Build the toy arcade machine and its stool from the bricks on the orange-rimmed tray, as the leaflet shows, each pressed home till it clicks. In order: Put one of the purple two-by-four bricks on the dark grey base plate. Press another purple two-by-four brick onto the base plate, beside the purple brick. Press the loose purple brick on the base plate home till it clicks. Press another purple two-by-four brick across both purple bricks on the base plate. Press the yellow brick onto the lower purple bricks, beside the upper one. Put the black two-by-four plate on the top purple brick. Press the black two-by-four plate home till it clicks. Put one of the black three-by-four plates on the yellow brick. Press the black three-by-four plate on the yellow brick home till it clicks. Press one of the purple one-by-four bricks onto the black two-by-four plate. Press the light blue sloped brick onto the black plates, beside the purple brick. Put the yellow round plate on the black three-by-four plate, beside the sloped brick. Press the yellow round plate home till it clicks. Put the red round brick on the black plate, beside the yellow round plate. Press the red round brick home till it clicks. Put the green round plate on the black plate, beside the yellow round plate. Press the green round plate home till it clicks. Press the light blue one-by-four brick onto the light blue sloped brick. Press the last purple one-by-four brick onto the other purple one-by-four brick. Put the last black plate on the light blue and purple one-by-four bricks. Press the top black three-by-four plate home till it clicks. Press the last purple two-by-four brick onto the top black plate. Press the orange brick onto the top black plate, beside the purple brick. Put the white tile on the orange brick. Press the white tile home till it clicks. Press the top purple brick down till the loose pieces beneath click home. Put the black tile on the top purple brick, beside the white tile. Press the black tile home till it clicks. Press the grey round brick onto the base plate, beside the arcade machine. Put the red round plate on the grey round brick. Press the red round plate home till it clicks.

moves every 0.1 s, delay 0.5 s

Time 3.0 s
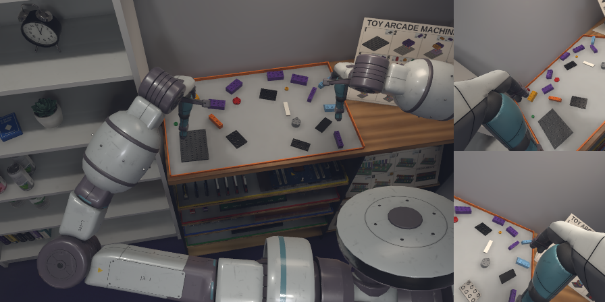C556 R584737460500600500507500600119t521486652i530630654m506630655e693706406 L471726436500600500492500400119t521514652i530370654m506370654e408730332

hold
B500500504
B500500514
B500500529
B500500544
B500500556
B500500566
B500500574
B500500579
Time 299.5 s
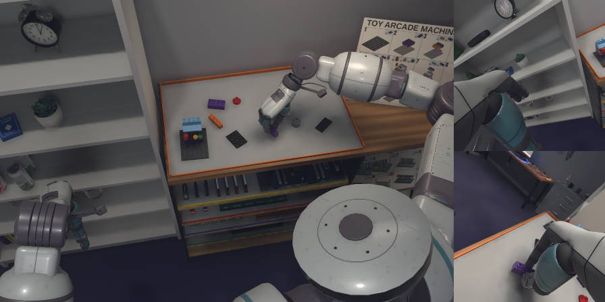C556 R536783466497600499414497448002t521542653i524573655m509556579e662727443 L407726355500600500547500412119t521514652i530370654m506370654e410730234

hold
hold
Rt502505499i501495499
Rt501500500i500499500
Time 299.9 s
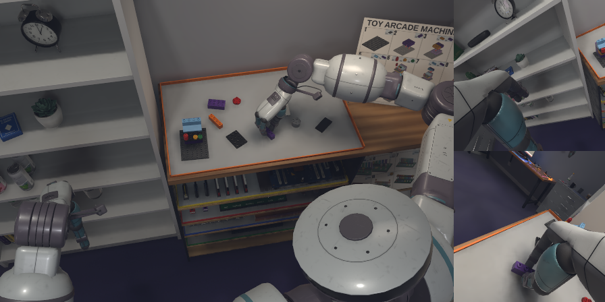C556 R535786466497600499415497447002t521542653i524573655m509556579e661729443 L407726355500600500547500412119t521514652i530370654m506370654e410730234

Rt500499500i500501500
hold
Rt500499500i500501500
Ri500501500
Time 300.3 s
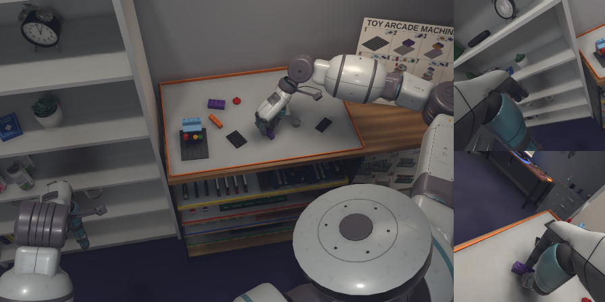C556 R535786466496600499415497447002t521542653i524573655m509556579e661729443 L407726355500600500547500412119t521514652i530370654m506370654e410730234

Rt500495499i499505499m500500501
Rt500494500i499506499m500501504
Rt500496500m500499508
Rt500499500m500499505
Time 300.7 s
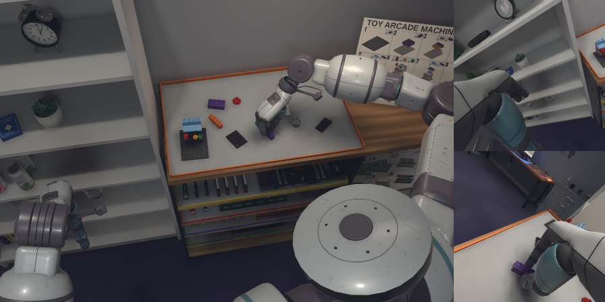C556 R535786466496600499415497447005t521540653i524575656m509556579e661729443 L407726355500600500547500412119t521514652i530370654m506370654e410730234

R500495500m500499508
R500486500m500499506
R500480500500503500500i500499500m500499505e503490498
R500481500500509500500m499500503e507489496
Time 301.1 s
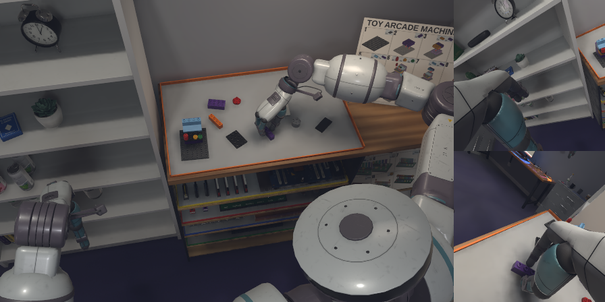C556 R535786466496600499415497447012t521535653i523580655m509556583e661729443 L407726355500600500547500412119t521514652i530370654m506370654e410730234

R500486500500515500500t500495500i499504500e511489494
R501489500500518500500t500492500i499508500
R501493501500520500500t500489500i499511500
R501496500500520500500t500489500i499511500
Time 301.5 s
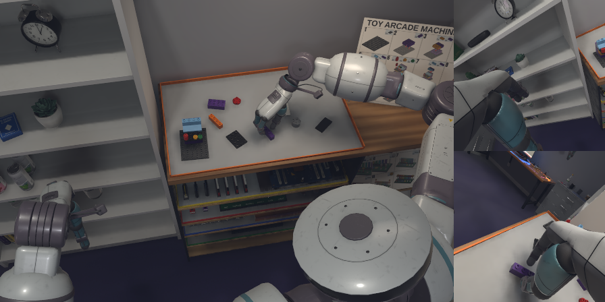C556 R535782466496600499414496448011t521536653i523581655m509554591e662727443 L407726355500600500547500412119t521514652i530370654m506370654e410730234

R500497500500520500500t500489500i499511500
R500497500500520500500t500489500i499511500e513491492
R500497500500520500500
R501496500501520500500
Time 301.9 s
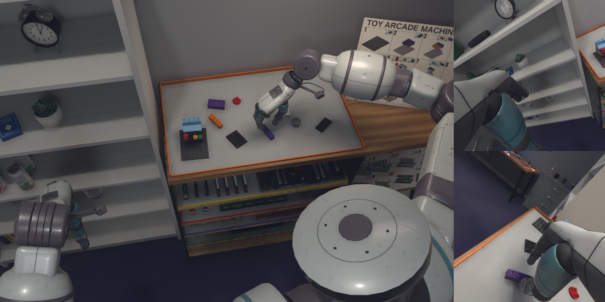C556 R535777466497600500405497470022t521528653i522588655m508554593e666723440 L408726355500600500547500412119t521514652i530370654m506370654e410730234

R500497500501520500500
R500496500501520501500e507489494
R500497500500520501500
R501496500500521500500
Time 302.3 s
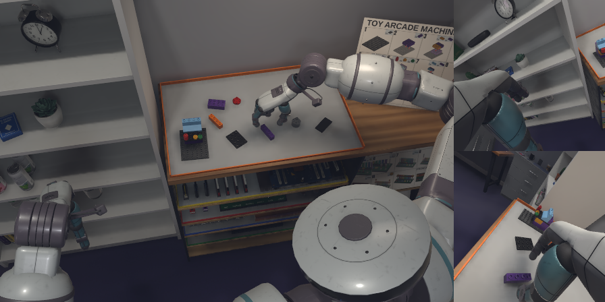C556 R535776466497600500400497498041t521516653i521601655m508554593e671720437 L407726355500600500547500412119t521514652i530370654m506370654e410730234

R501498500500521500500
R500497500500520500500
R500497500500520500500e499500501
R500496500501520500500
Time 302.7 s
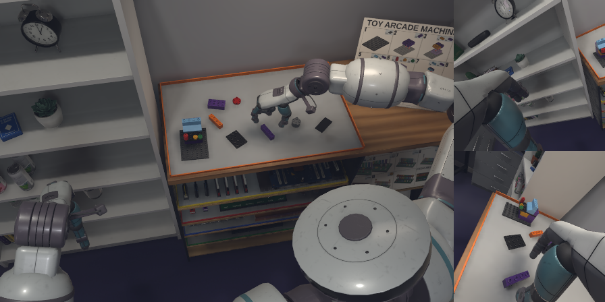C556 R535774466497600501403497525043t521514653i521602655m508554593e674716435 L407725355500600500547500412119t521514652i530370654m506370654e410730234

R500497500501520500500
R500497500501519500500
R500497499500517499500
R500498500500514499500
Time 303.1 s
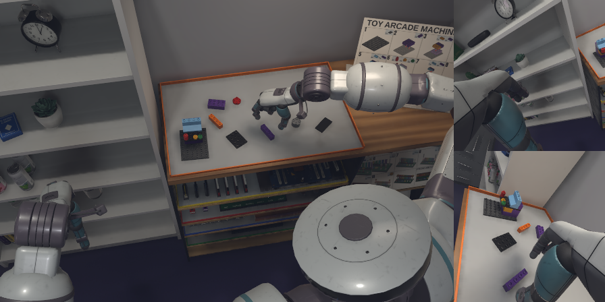C556 R535773466497600501414497552043t521514653i521602655m508554593e673715435 L407726355500600500547500412119t521514652i530370654m506370654e410730234

R499498500500511499500
R500499500500507500500
R500499500500504500500
hold
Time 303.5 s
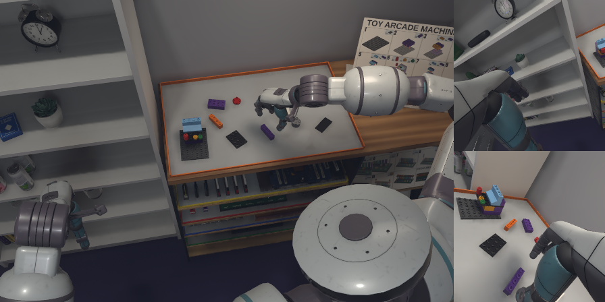C556 R536772466498600502431497572043t521514653i521602655m508554593e671714436 L407726355500600500547500412119t521514652i530370654m506370654e410730234

hold
hold
R499507499501502500500
R499514498501503500500
